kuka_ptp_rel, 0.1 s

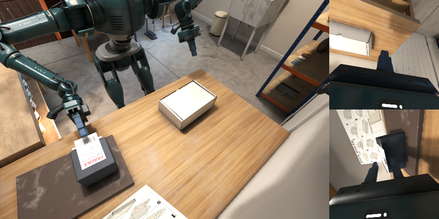R joints 99 84 -129 117 -24 -41 25, 526 -415 95, 97 -10 -24, -24 2 -97, 36. L joints 130 53 -123 137 -109 72 -89, 420 203 158, 55 5 -83, -10 100 0, 0. Torso joints 373. Base. Camera 903 -378 610, -47 41 -78, 60 80 5

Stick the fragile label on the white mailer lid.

R: PTP_REL {A1 0.14, A2 -0.08, A3 -0.09, A4 -0.04, A5 0.10, A6 -0.01, A7 -0.04}
L: PTP_REL {A1 0.06, A2 0.03, A3 0.02, A4 0.00, A5 0.07, A6 0.01, A7 -0.05}
